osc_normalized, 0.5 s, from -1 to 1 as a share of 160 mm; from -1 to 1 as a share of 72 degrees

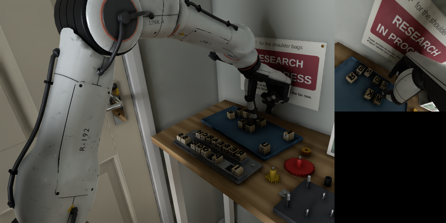R 713 -263 61, -2 1 -100, 78 -63 -2, 24, tips 21 35 176, 22 98 178, 9 62 105, -14 57 94, -30 56 84. Camera -93 -308 494, 80 39 -45, 36 -92 -15

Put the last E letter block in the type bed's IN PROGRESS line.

[0.001, -0.002, -0.026, -0.001, 0.000, -0.003, 0.65, 0.002, 0.010, -0.005, 0.000, -0.015, 0.000, 0.000, 0.000, 0.000, 0.000, 0.000, 0.000, 0.000, 0.000, 0.000]
